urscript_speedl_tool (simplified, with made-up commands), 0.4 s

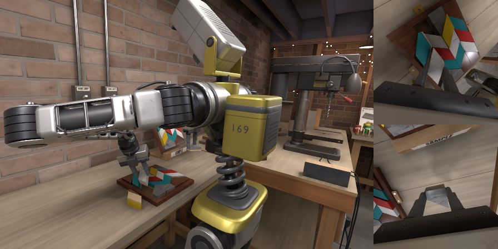R 41 327 1050, 0 100 0, 62 0 79, 49. L -166 359 728, 25 91 33, 96 -27 2, 33. Base. Camera 439, 1 20 98, 100 -4 0

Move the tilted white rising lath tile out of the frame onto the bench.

right: speedl(in_tool([0.000, 0.000, 0.000, 0.00, 0.00, 0.00]), a=5)
right: rq_move(154)
left: speedl(in_tool([0.022, 0.019, -0.028, 0.48, -0.53, -0.09]), a=5)
left: rq_move(190)
set_base([0.000, 0.000, 0.000])
